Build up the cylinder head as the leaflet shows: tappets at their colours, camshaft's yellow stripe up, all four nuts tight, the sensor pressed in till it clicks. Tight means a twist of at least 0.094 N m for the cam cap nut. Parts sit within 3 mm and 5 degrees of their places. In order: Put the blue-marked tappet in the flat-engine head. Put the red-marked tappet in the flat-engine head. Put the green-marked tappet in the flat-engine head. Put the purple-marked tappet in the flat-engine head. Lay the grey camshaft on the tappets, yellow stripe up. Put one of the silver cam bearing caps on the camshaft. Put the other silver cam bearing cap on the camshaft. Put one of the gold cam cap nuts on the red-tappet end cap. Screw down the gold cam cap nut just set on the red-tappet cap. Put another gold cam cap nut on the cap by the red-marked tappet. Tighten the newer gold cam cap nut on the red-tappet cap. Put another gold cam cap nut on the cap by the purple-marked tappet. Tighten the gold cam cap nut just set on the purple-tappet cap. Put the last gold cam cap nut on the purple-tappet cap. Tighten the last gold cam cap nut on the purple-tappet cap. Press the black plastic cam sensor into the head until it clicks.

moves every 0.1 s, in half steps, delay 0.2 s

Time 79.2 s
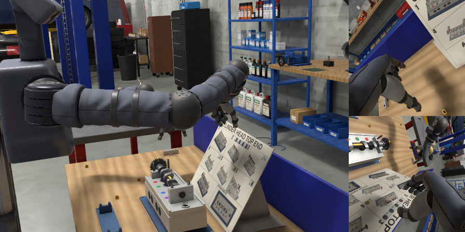C513 R540586587532592523435504576044t515517624i521576626m504576625r488577622l473578610e500552495 L493619675497599510404500471066t515509624i515399625m506456574r490459566l479461560e393581681

L494520606512498503500
L496520605512500503500
L496522605512500503500e499486506
L496526605512500503500
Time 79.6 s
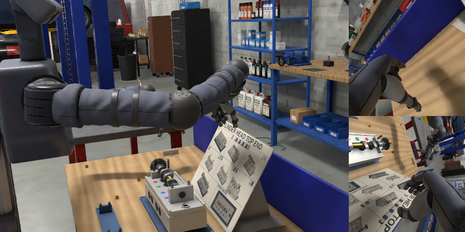C513 R540586587532592523435504576044t515517624i521576626m504576625r488577622l473578610e500552495 L491623698494598519404500471066t515509624i515399625m506456574r490459566l479461560e391578683

L496532605511500501500
L496536602510500503500
L495542598510500503500
L496550592511500501500
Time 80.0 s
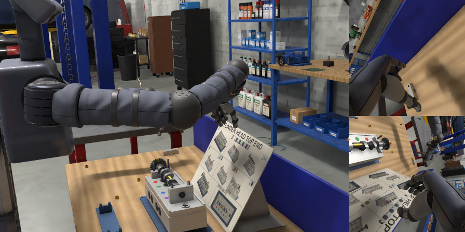C513 R540586587532592523435504576044t515517624i521576626m504576625r488577622l473578610e500552495 L490630721492596526404499471066t515509624i515399625m506456574r490459566l479461560e393577683

L499560580508500501500
L498566565508500501500
L499560541508500501500
L501550517
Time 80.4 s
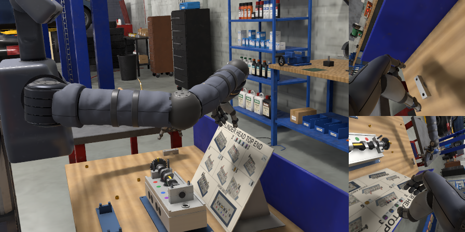C513 R540586587532592523435504576044t515517624i521576626m504576625r488577622l473578610e500552495 L489641737490595531404500471066t515509624i515399625m506456574r490459566l479461560e401580679

L502528503503500500500
hold
hold
hold
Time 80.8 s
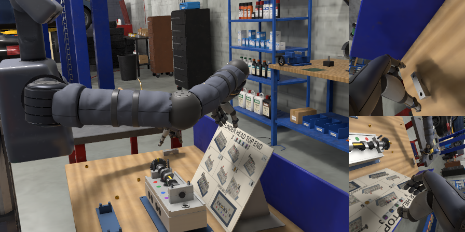C513 R540586587532592523435504576044t515517624i521576626m504576625r488577622l473578610e500552495 L489648739490594533404500471066t515509624i515399625m506456574r490459566l479461560e405583677

L500500500
L498506501
L498518504
L498530507
L497538510
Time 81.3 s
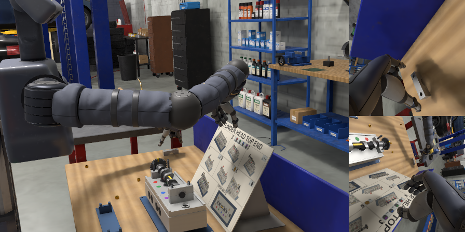C513 R540586587532592523435504576044t515517624i521576626m504576625r488577622l473578610e500552495 L489649739490594533404500471066t515509624i515399625m506456574r490459566l479461560e406583677

L497540510t500495500i500503500
L496534508
L497524505t500496500i500502500
Lt500496500
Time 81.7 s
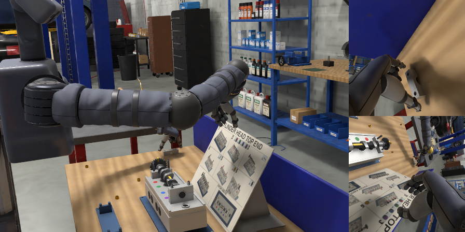C513 R540586587532592523435504576044t515517624i521576626m504576625r488577622l473578610e500552495 L489657741490594533404500471061t515506625i515403626m506456574r490459566l479461560e412585673

Lt500495500i500493498
Lt500495500
Lt500495500
Li501500500
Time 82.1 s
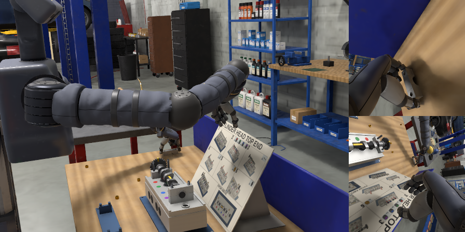C513 R540586586532592523435504576044t515517624i521576626m504576625r488577622l473578610e500552495 L488659742490594533404500471055t515501624i515404627m506456574r490459566l479461560e413585673

Lt500488501i500510502m500500498r500500498l500500498
Lt501480500i501518502m500500497r500500497
Lt501478500i500517502m500500497l501500497
Lt501477499i501516501m500500497r500500497l501499497
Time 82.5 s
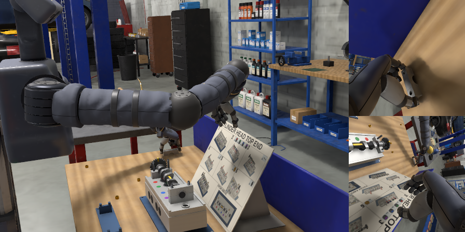C513 R540586587532592523435504576044t515517624i521576626m504576625r488577622l473578610e500552495 L488659742490594533404500471051t515497625i515406627m506456573r490459565l479461559e413585673

Lm500500497r500500497
L500492500500502500500m500500497l500500498
L500472500500506500500t501477499m500500497r500500497l500500498
L499448498500514500500
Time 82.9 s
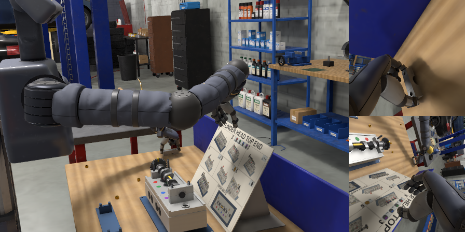C513 R540586587532592523435504576044t515517624i521576626m504576625r488577622l473578610e500552495 L488658742490594533404500471051t515498625i515408627m506456568r490459561l479460555e412585673

L497426492500524500500i500514501m500500497r500499497l500499498
L496412485500532500500
L497406480500538500500i500513501m500500497r500499498l500499498
L495408471498540501500e454462529
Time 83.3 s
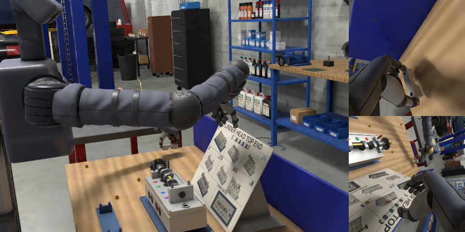C513 R540586587532592523435504576044t515517624i521576626m504576625r488577622l473578610e500552495 L488647741494594535401500484051t515499625i515408627m506456566r490459558l479460553e403581679

L496412465498540501500m500499498r499499498e459460525
L495418458497540500500
L496424452499540498500r499499499l500499499
L494432451500540500500
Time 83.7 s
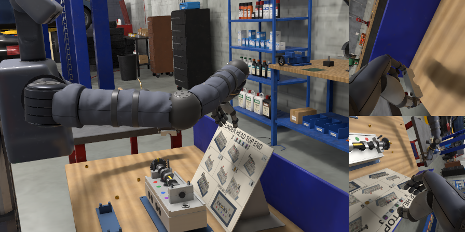C513 R540586587532592523435504576044t515517624i521576626m504576625r488577622l473578610e500552495 L488628735504594535401500512051t515499625i515408627m506456563r490458556l479459552e394574684

L495438448498540501500
L495444445497540500500
L495448445497540500500
L495454445498540501500
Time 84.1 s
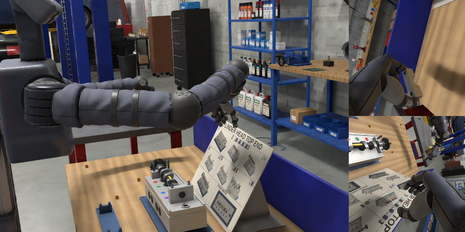C513 R540586587532592523435504576044t515517624i521576626m504576625r488577622l473578610e500552495 L487612722515594532410500544051t515499625i515408627m506455563r490458556l478458551e389570686

L497458444500540500500
L496462442499540498500
L496466442497540500500
L496468442498540501500
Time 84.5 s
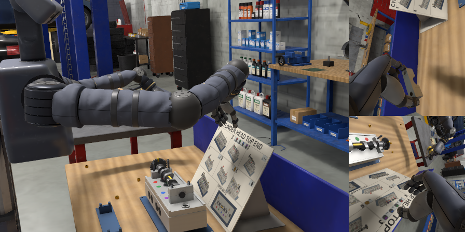C513 R540586587532592523435504576044t515517624i521576626m504576625r488577622l473578610e500552495 L486604712523594527424500565051t515499625i515408627m506455563r490458556l478458551e388568687

L496472442498540501500
L496476442500540500500
L496476442500540500500
L496480442498538501500
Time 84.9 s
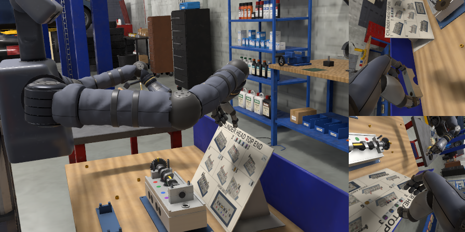C513 R540586587532592523435504576044t515517624i521576626m504576625r488577622l473578610e500552495 L486597698530594518450500587051t515499625i515408627m506455563r490458556l478458551e390567686

L496482442498538501500
L496484440500540500500
L496484440500540500500
L496486440498540501500e525498496
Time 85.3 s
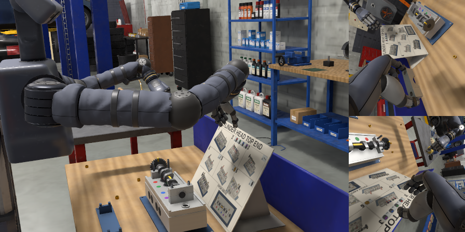C513 R540586587532592523435504576044t515517624i521576626m504576625r488577622l473578610e500552495 L485594685534594508477500597051t515498625i515408627m506455563r490458556l478458551e394568686

L496490440498538501500
L496492440500538500500
L496494437500540500500
L496494437500540500500
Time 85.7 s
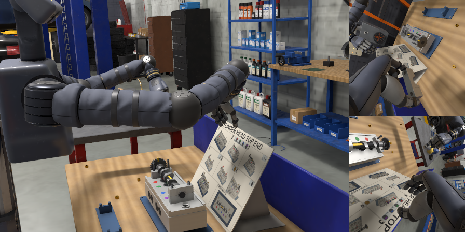C513 R540586587532592523435504576044t515517624i521576626m504576625r488577622l473578610e500552495 L484591673535594499502500600051t515498625i515408627m506455563r490458556l478458551e399568685

L497496434498540501500
L497498434498538501500
L497502431500538500500
L496506430500540500500e531494491
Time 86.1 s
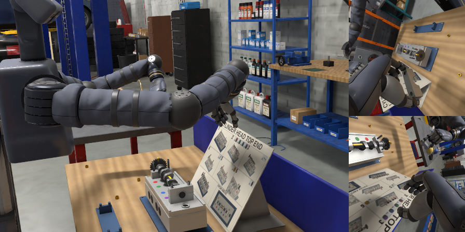C513 R540586587532592523435504576044t515517624i521576626m504576625r488577622l473578610e500552495 L483591657533594488535500594051t515498625i515408627m506455563r490458556l478458551e407570682

L496508427500540500500e532488492
L496510427500538500500t502476499i500512501r500499500e535488490
L496514424498538501500e539494485
L497520421498540501500e540490483
